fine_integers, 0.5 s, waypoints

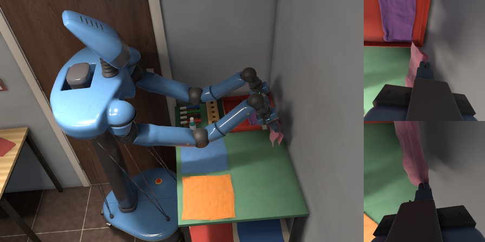R 787 -129 990, 48 0 -88, 88 -1 48, 2. L 789 69 991, 48 0 -88, 88 0 48, 3. Base. Camera 418 -1282 2217, -5 72 -69, 99 -3 -11
78712,-12890,98958,19500,19368,4962,229,78896,6943,99053,19457,19395,4933,251,0,0,0

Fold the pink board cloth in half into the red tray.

80102,-6416,100126,19071,19103,5381,203,80230,13358,100119,19057,19106,5488,119,4,7,4
